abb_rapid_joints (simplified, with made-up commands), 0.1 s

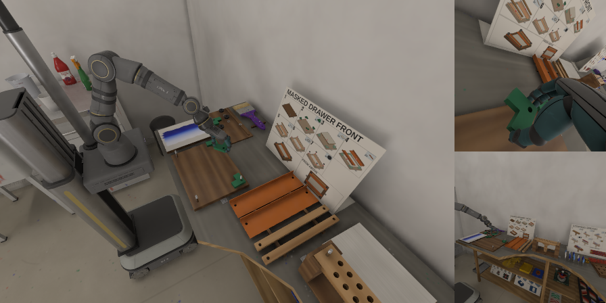R joints -4 18 -34 110 -17 23 43, 469 -243 96, 0 1 -100, 58 -81 0, 48, tips 13 8 105, 18 68 105, 3 69 105. Torso joints 512. Base. Camera 232 -836 703, 29 65 -71, 89 -45 -5
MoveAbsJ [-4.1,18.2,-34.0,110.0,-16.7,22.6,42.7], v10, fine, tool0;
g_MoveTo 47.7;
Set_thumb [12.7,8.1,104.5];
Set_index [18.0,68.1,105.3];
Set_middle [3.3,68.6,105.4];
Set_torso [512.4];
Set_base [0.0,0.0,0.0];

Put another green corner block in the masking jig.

MoveAbsJ [-1.6,17.5,-42.4,112.6,-18.5,23.7,48.8], v400, fine, tool0;
g_MoveTo 32.7;
Set_thumb [13.6,28.2,101.6];
Set_index [17.7,55.7,103.5];
Set_middle [3.3,61.1,104.2];
